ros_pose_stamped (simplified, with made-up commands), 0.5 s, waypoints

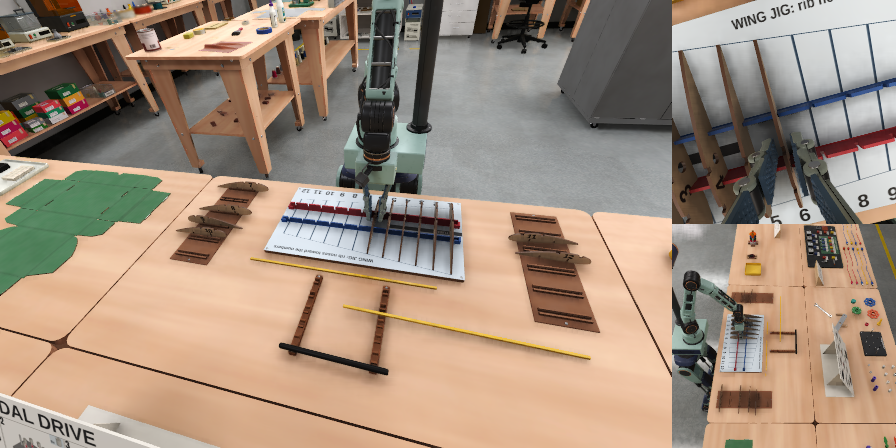R 360 45 38, -1 -1 -100, 0 -100 1, 19. Base. Camera 1010 140 611, -70 -23 -68, -25 97 -7
pose: {position: {x: 0.3595, y: 0.0451, z: 0.0378}, orientation: {x: 1.000, y: -0.002, z: -0.003, w: 0.005}}
gripper: {position: 0.0190}
base: {forward: 0.0000, left: 0.0000, turn_left: 0.000}

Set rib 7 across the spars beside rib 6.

pose: {position: {x: 0.3588, y: 0.0200, z: 0.0751}, orientation: {x: 0.999, y: -0.044, z: -0.001, w: 0.002}}
base: {forward: 0.0000, left: 0.0002, turn_left: 0.000}
